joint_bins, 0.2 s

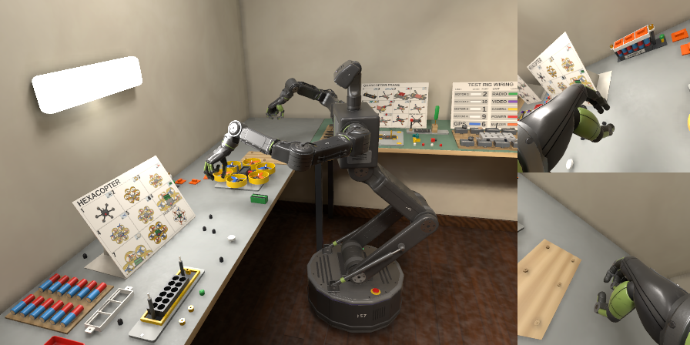R joints 92 86 -63 124 75 -93 54, 399 -393 1009, 1 0 -100, 94 -34 1, 11, tips 17 29 106, 18 65 108, 6 44 74, -10 40 66, -21 39 59. L joints 94 44 -79 80 -119 79 -131, 631 284 968, 1 2 -100, -97 -23 -2, 28, tips 15 -24 125, 23 -66 126, 6 -67 125, -10 -40 66, -22 -39 60. Torso joints 313. Base. Camera 311 1711 1590, 9 -91 -39, -99 -7 -8

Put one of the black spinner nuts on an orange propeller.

128 128 128 128 128 128 128 28 128 128 128 128 128 128 128 128 128 128 128 128 128 128 128 126 131 125 115 117 128 141 52 128 124 126 128 131 127 128 130 127 128 127 126 129 127 126 128 128 128 128
